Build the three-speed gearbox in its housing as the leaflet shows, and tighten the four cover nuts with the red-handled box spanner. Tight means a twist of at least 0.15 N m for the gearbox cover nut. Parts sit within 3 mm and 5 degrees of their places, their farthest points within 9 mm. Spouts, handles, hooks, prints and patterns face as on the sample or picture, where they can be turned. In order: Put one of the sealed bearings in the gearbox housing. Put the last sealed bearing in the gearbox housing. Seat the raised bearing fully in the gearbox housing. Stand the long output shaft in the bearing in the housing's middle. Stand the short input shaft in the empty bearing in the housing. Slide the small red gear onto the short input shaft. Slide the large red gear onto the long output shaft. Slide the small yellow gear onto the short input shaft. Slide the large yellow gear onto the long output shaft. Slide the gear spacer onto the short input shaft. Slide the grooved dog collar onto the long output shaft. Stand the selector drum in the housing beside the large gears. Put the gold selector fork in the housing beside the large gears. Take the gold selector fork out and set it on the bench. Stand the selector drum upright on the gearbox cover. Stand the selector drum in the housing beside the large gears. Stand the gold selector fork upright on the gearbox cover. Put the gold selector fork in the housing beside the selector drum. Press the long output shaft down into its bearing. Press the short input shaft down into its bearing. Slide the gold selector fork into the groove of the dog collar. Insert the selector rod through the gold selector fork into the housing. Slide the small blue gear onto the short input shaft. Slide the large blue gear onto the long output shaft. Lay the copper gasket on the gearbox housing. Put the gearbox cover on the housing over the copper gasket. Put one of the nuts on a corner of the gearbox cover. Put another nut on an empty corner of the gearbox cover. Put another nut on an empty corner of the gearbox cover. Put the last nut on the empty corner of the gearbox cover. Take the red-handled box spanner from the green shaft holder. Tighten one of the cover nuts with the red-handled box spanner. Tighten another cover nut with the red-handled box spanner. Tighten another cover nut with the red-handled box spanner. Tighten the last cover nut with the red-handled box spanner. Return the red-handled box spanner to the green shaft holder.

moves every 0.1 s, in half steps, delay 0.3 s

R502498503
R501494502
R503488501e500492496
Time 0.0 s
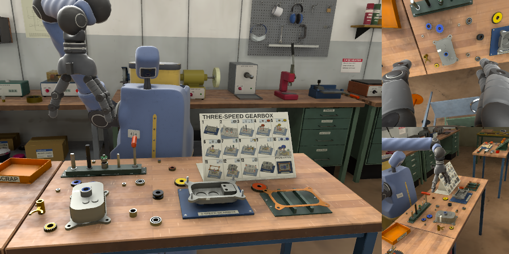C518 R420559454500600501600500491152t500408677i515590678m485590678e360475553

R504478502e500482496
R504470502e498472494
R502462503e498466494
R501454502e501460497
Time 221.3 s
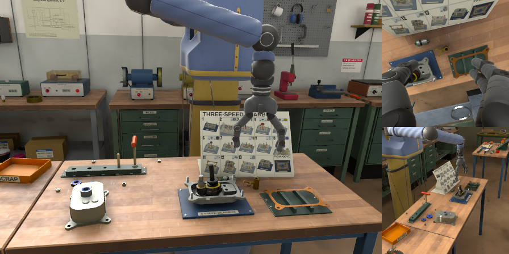C518 R564589486504600499599496486121t500426677i515569678m485570678e460466505

R456472505500448504500t500508500i500488500m500488500
R455492515499448503500t500509500i500488500m500488500
R458512523499448503500t500509500i500488500m500488500e472488508
R467528526499448503500t500510500i500488500m500488500
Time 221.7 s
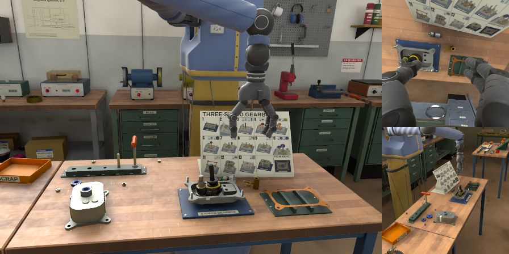C518 R556579485502600500597498525098t500435677i515554678m485555678e455455507

R477536527498448504500t500510500i500488500m500488500
R483544525498448504500t500511500i500488500m500488500
R487546525499448503500t500512500i500488500m500488500
R489548524499448503500t500512500i500488500m500488500e501518497
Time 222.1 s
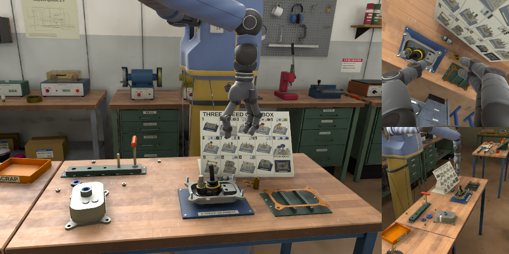C518 R547581488500600500580500561073t500446677i515540678m485541678e449452509

R489552524497448502500t500512500i500488500m500488500e503514498
R492554522496448500500t500512500i500490500m500489500
R495558522498448501500t500512500i500495500m500495500
R498560518498450501500t500512500i500496500m500495500
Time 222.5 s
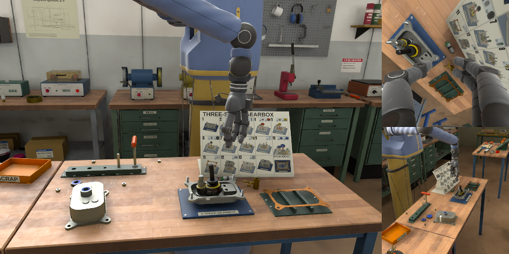C518 R543591493499600499550502587044t500459677i515526678m485527678e448455508

R498566516497452499500t500512500i500498500
R499566513497464499500t500502499i500496499m500496499e507536496
R499562510498474501500t500503500i500499500m500499500
R502552506498486501500t500503499i500498499m500498499
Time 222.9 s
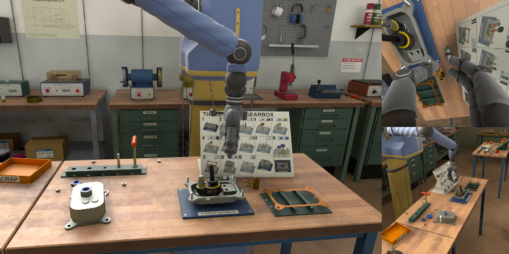C518 R541604497499600496513504599021t500474677i515517678m485518678e450461507

R500544504t500509497i500495498m500495498
R499530503t500501500i500501500m500499500
R501518502t500503499i500498499m500498499
R502510503t500498502i500503501m500503501
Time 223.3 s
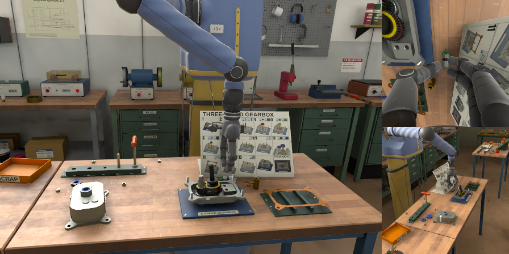C518 R541618499500600495492505600012t500480676i515514678m485515678e453468506

R502506503m500503501
Rt500499501
hold
hold
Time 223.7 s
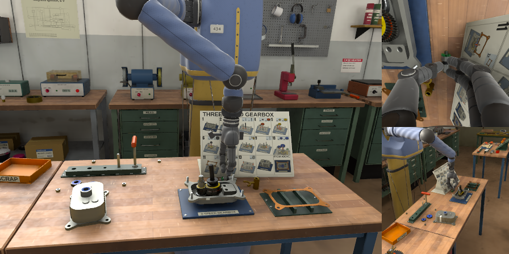C518 R541623499500600495492505600006t500484675i515513677m485512677e453472506

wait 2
R504500502
R506504501500502500500
R506508501
R506508501499502498500
R503508501499502498500
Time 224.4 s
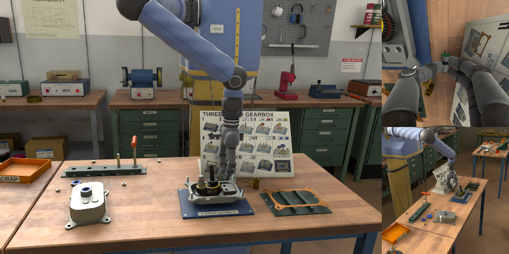C518 R541624499500600495492505600010t500483676i515515678m485515678e453473506

R503508501
R501508502
R501510502
R501510502
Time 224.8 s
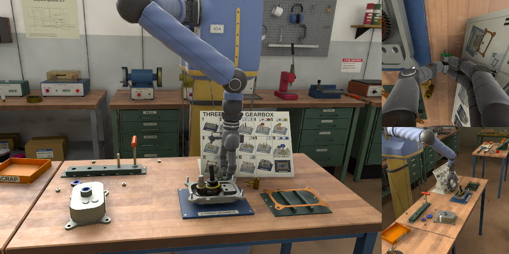C518 R541627499501600495494505600010t500483676i515515678m485515678e453475506

R502506503i500501501
R501496502
R501496502
hold
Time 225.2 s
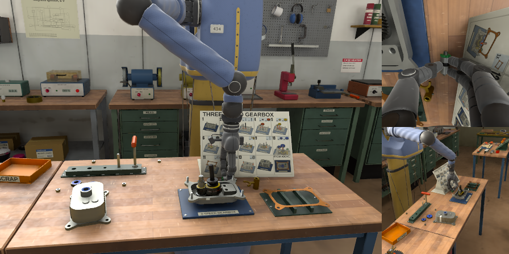C518 R542628498501600495494505600010t500483676i515515677m485515678e454477506

hold
hold
hold
R502500503501500502500
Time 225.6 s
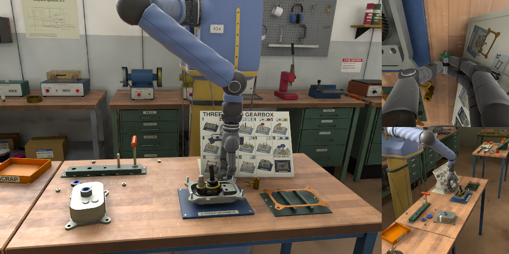C518 R541628498501600495494505600011t500483676i515516678m485516678e454477506

hold
R497500502t500501500i500499499
R494500502
R488500503
R482498502
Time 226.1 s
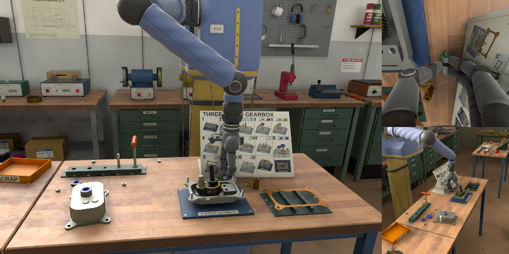C518 R541628499500600495494505600011t500483676i515516678m485516678e454477506

R477498501t500501500
R471500500
R467500500
R462498501
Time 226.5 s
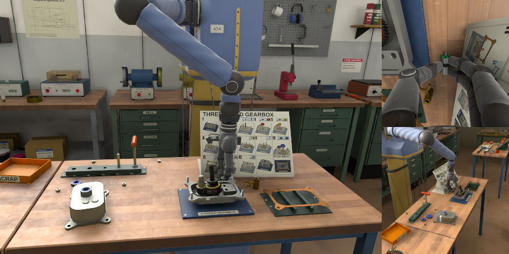C518 R538628498500600495494505600010t500483677i515515678m485516678e452476507

R461498499e455514515
R461500499i500500501e444528520
R461500502e448522519
R462498501t500501500
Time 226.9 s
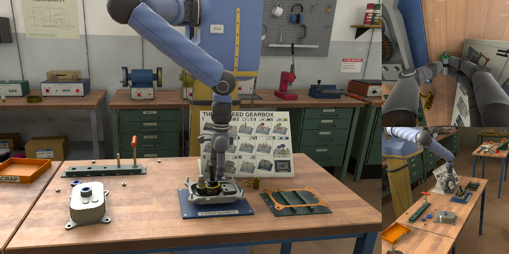C518 R531628498500600495494505600010t500483677i515515678m485516678e445476509

R464498499m500499500
R463500498
R463500498t500502500
R461498499
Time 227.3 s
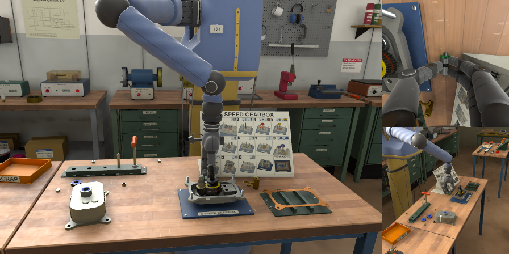C518 R522628498500600495494505600010t500483677i515515678m485516678e434479512

R461498499
R461500499t500501499i500500499e471494514
R471500500
R479498501
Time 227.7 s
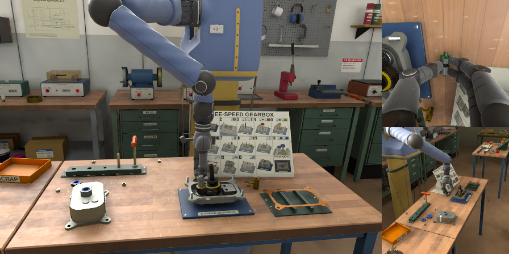C518 R514628497500600495494505600010t500483677i515516679m485516678e427478515

R487498501
R491498501
hold
Rm500498499
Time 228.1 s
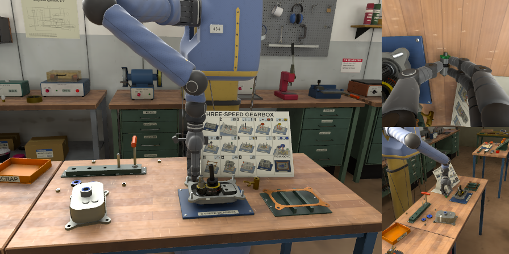C518 R507628497500600495494505600010t500483677i515516678m485516678e422477518

Ri500499500
hold
hold
hold
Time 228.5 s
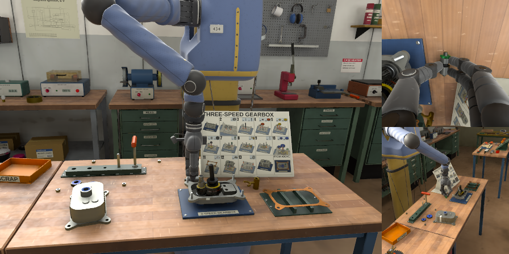C518 R506628497500600495494505600010t500483677i515516678m485516678e421477518

R502494503t500491499i500509500m500509499
R502492503t500484499i500516500m500516499
R502492499506500501500t500485500i500514500m500515500e500504500
R501492497510500501500t500493501i500507500m500508501e501516502
Rt500499501i500501500m500502501e492520505
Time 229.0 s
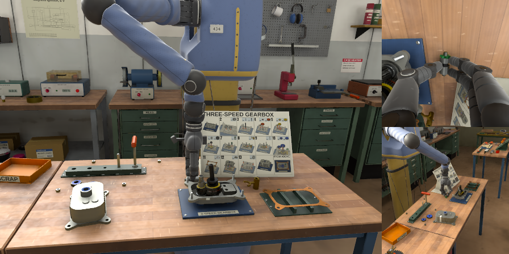C518 R507628497500600495494505600017t500479676i515519678m485519677e421476518

R501498502503500501500t500501500e490524507
R502500503t500501500m500499500
hold
R502500503
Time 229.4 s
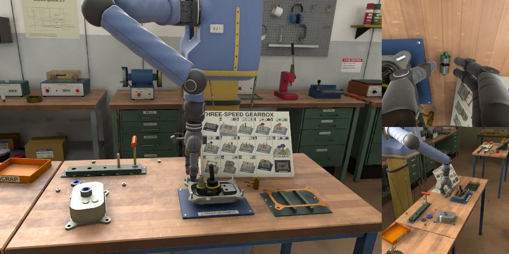C518 R506627496500600500494500600039t500469677i515530678m485530678e420478519

hold
hold
hold
R501500502500502500500
R503504501
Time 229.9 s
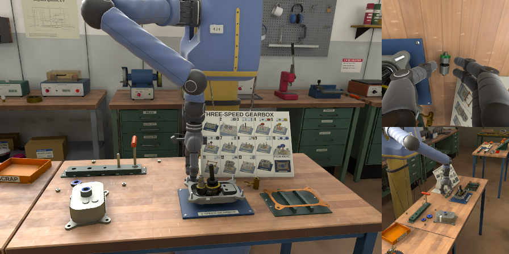C518 R507628496500600500494500600037t500469677i515529678m485529678e420480519

R504508502
R504508502
R501508502
R501508502
R501510502
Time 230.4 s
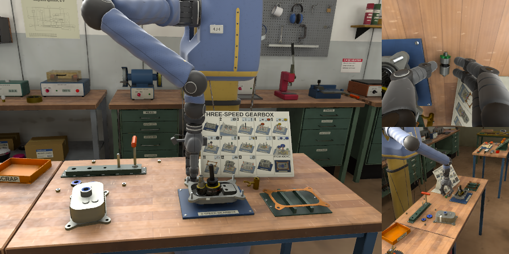C518 R507629496500600500495500600037t500469677i515529678m485529678e420481519

R501506502
hold
hold
hold
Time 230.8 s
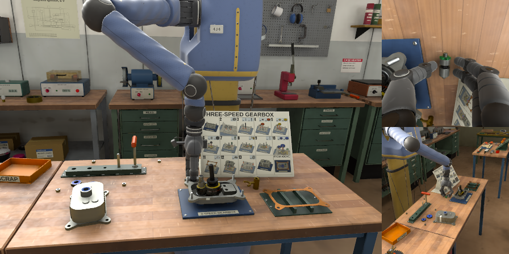C518 R507631496500600500495500600037t500469677i515529678m485529678e420483519

hold
Rt500505500i500495500m500495500
hold
Rt500505500i500495500
Rt500505500i500495500m500495500
Rt500505500i500495500m500495500
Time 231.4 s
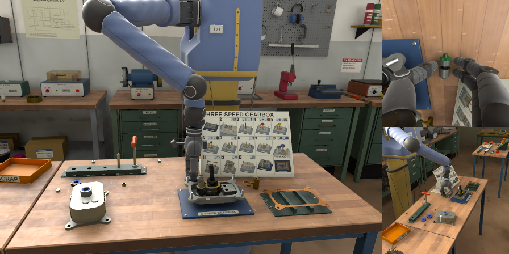C518 R507632496500600500495500600033t500472677i515527678m485527678e420483519

Rt500505500i500495500
Rt500501500i500499500m500499500
Rt500507497i500495498m500495498
Rt500515494i500490496m500489496
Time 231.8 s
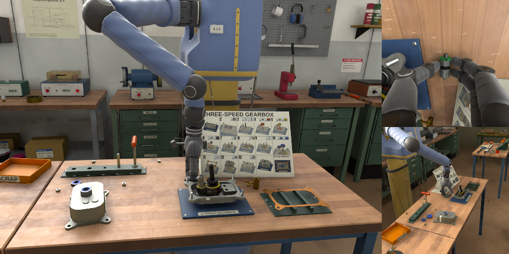C518 R507632496500600500495500600023t500477677i515522678m485522678e420483519

Rt500520491i500485494m500485494
R503498501t500519492i500486495m500486495
Ri500485495m500485495
hold
hold
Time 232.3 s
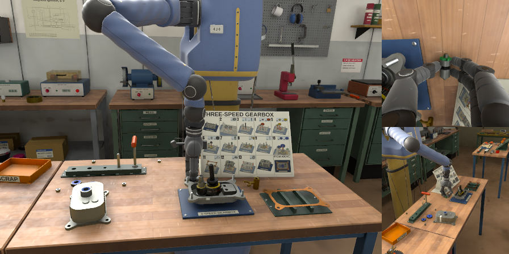C518 R507632496500600500495500600020t500479676i515521678m485521678e420483519

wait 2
Re492512505
Re484532513
Re476542518
Re477548520
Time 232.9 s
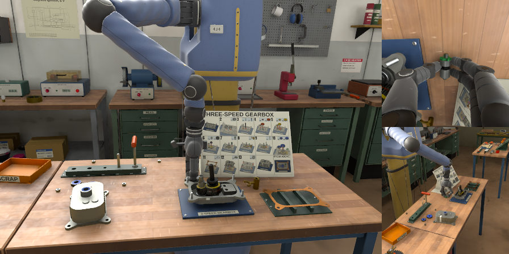C518 R507632496500600500495500600019t500479676i515521678m485521678e421483519

Re480550520
R502498503e480546520
Re483548521
Re483546521
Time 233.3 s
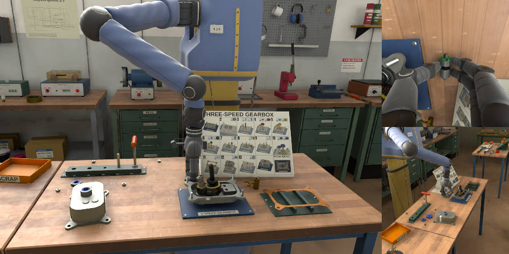C518 R507632496500600500495500600019t500479676i515521678m485521678e417491522

Re485548521
Re485546521
R499498503e488546522
Re492548522
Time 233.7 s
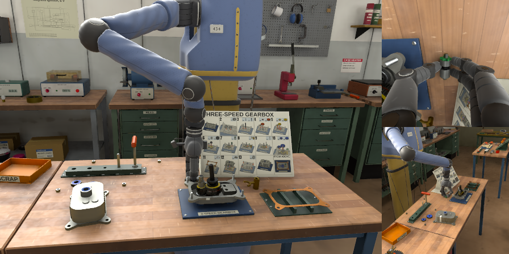C518 R507632496500600500494500600019t500479676i515521678m485521678e413501526

Re492548522
R504492502
R502482503
R503460501e497458488
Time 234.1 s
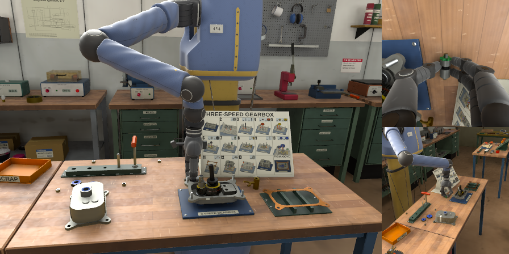C518 R507632496500600500495500600019t500479676i515521678m485521678e411510531

R503440501e495420477
R503422498e497400473
R501416497500500500500e493422485
R495418484492496498500e472456508
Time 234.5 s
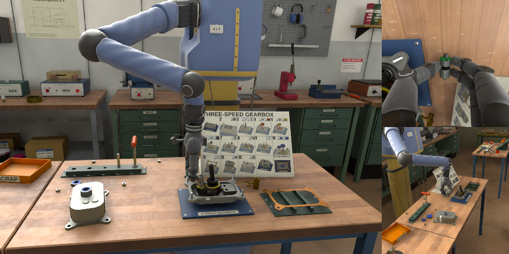C518 R507627496500600500495500600019t500479676i515521678m485521678e410510531

R484430465477490494500e450482533
R475446450464486492500e435490547
R467458438456486495500e429492553
R462470434452486500500e437498553
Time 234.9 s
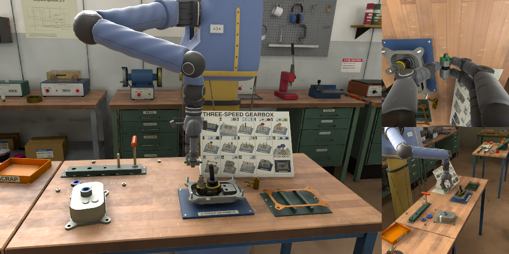C518 R506610493501600495493505600019t500479676i515521678m485521678e407494529

R459478436453490504500e444502550
R451484439454492510500
R444486443458496515500
R439486446459498522500
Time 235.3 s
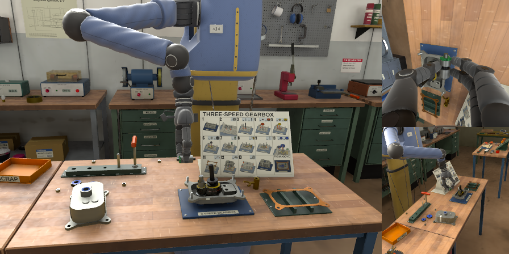C518 R498602478506593464483536592019t500479676i515521678m485521678e394492538

R435490451465500527500
R431494456468502532500
R429496460471506536500t500517493e502506499
R426498467476506540500
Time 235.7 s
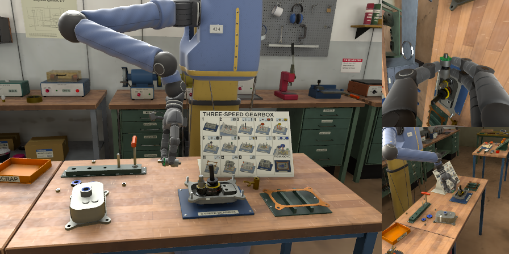C518 R486600465496579439474558577019t500479676i515521678m485521678e387493546

R424496471481508544500
R428498477485508543500
R437498484490508540500
R442496488493510538500
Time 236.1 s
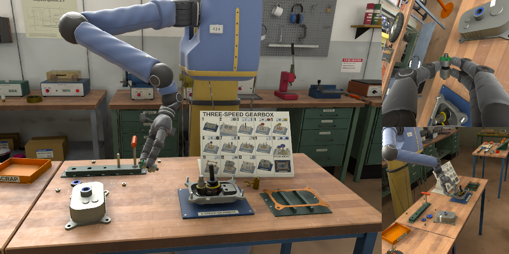C518 R468599456475563426460563567019t500479676i515521678m485521678e387495546

R456498490496508534500
R465500494497506528500e513590527
R470498498497506525500e506584534
R471500502498508523500e503568531
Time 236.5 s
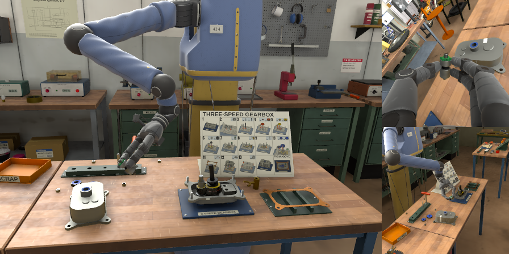C518 R454599452456548424447554565019t500479676i515521678m485521678e391505545

R474498500498506523500e506540517
R464498499501506531500e505530511
R450498497503510541500e505524508
R440506499504512547500
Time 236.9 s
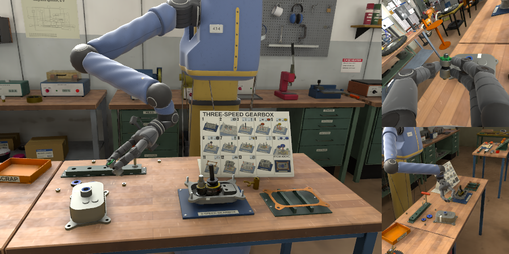C518 R446599450445539426441544568019t500479676i515521678m485521678e392525553

R435510499505512549500
R441518500507512548500
R446524501509514544500e526512481
R462524503506510532500e522500479
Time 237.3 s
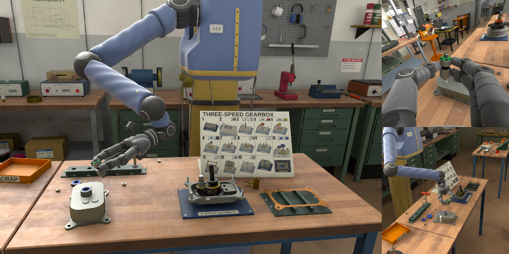C518 R433600449430523432436523573019t500479676i515521678m485521678e393533557

R478514502502506518500e517498482
R493508504503502508500
hold
R502496503500500500500
